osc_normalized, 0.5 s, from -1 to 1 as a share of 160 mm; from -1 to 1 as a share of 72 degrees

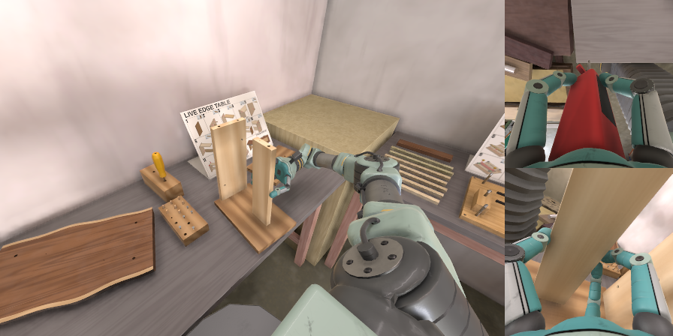R 414 -405 1028, 7 100 1, 100 -7 -1, 58, tips 0 -62 146, 10 22 140, -12 22 141. L 385 430 1189, 1 0 -100, 50 -87 0, 39, tips 0 25 145, 22 -16 146, -29 -12 145. Base. Head -44 38. Camera 85 -59 1456, 57 -55 -61, -69 -72 0

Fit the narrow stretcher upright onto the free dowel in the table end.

[0.001, -0.006, 0.021, 0.000, 0.000, 0.000, 0.30, 0.000, -0.037, 0.019, 0.049, 0.009, 0.023, -0.052, 0.009, 0.019, 0.002, -0.002, 0.000, 0.000, 0.000, 0.000, 0.66, 0.000, 0.000, 0.000, 0.001, 0.001, 0.006, 0.007, 0.000, -0.006, 0.000, 0.000, 0.000, 0.000, 0.000]
